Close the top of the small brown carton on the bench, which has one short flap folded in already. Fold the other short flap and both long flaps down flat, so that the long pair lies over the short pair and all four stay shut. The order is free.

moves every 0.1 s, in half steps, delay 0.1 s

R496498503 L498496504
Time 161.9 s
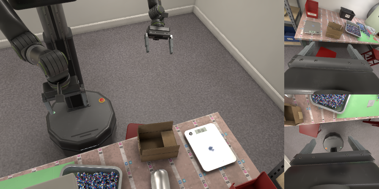C549 R440677385500600500407500464110e395649436 L527691483508543410404480482110e502627590

R497502501 L496500503
R497514501e501512498 L496512503e501516498
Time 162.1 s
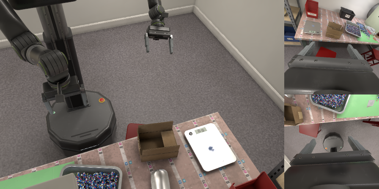C549 R440677385500600500407500464110e395649436 L527691483508543410404480482110e502627590

R496530503e501530498 L498528504e503532499
R496542503e501540498 L499540502e501546498
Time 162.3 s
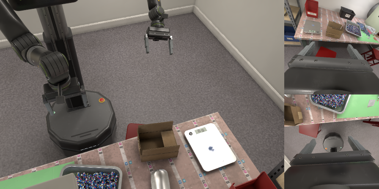C549 R440680385500600500407500464110e394650436 L526694483508543410404480482110e502629590

R499548502e500540500 L497548501e495556497
R497544501e500538500 L497544501e496550498
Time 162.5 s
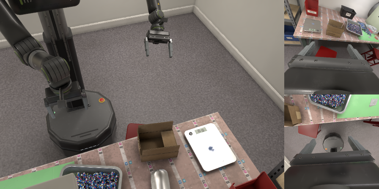C549 R440685385500600500407500464110e394655437 L527699483508543410404480482110e502634590

R496538503e501536498 L497536501e501540498
R497538501e501536498 L496536503e501540498
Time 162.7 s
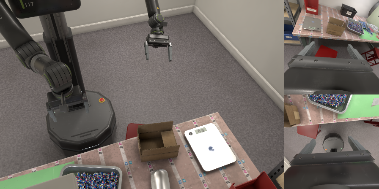C549 R440690385500600500407500464110e394660437 L527704483508543410404480482110e501640590

R497536501e502536496 L498534504e503538499
R497534501e502536496 L499534502e504536497
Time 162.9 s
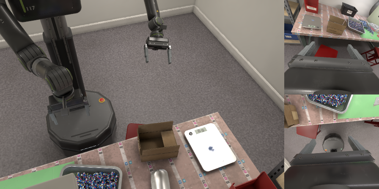C549 R440695385500600500407500464110e394664437 L526709483508543410404480482110e501644590

R497538501e501538498 L499536502e501540498
R496538503e501536498 L496536503e501540498
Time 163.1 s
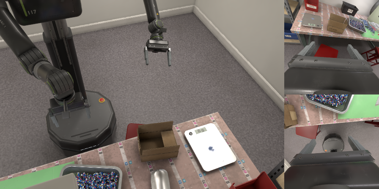C549 R440699385500600500407500464110e394668437 L526713483508543410404480482110e501648590

R496530503e502534496 L496528503e507530499
R497516501e503526495 L498514504e512516499
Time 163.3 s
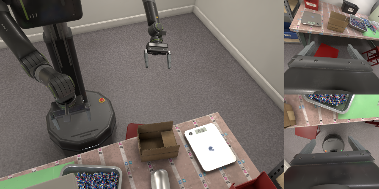C549 R440704385500600500407500464110e394673437 L526717483508543410404480482110e501653590

hold
hold
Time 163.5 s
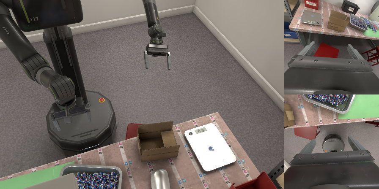C549 R440705385500600500407500464110e395676436 L527719483508543410404480482110e502655590

R496498503
hold
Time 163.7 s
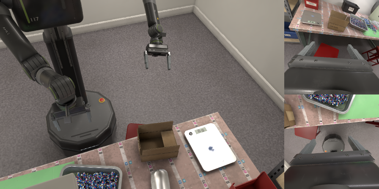C549 R440705385500600500407500464110e395676436 L527719483507543410404480482110e503654590

hold
L495500484494490499460
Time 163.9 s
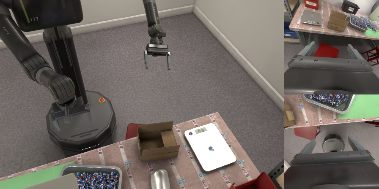C549 R440705385500600500407500464110e395676436 L526719483508543410404480482110e503654590

L495502463488480496460
L495500450488476496460
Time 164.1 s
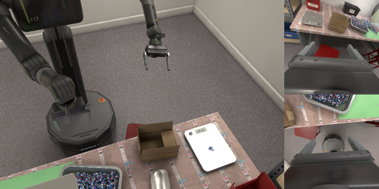C549 R440705385500600500407500464110e395676436 L526719480513540409405480478110e501657590

L497498442488472498460
L496496427488468501460
